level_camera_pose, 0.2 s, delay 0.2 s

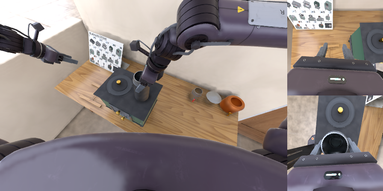R -11 344 267, -40 91 11, 28 0 96, 76. L -392 355 432, 37 79 49, 81 -1 -59, 50. Base. Camera 754, 0 87 50, 100 0 0
R497586317460591511528500596076 L402589358537579549581499441050 B500500500

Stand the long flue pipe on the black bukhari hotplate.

R497587317460591511528500596064
